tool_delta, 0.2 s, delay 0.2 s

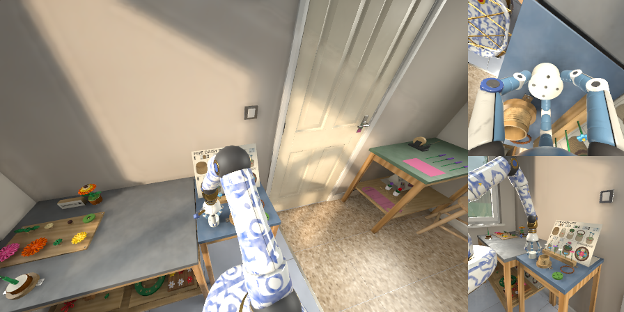R -112 769 483, -1 100 0, -25 -1 97, 55, tips 0 -35 147, 30 17 147, -31 18 147. Base. Camera 811, 0 59 81, 100 0 0

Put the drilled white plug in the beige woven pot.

R497500485500500501483t500512496i485491494m515492495
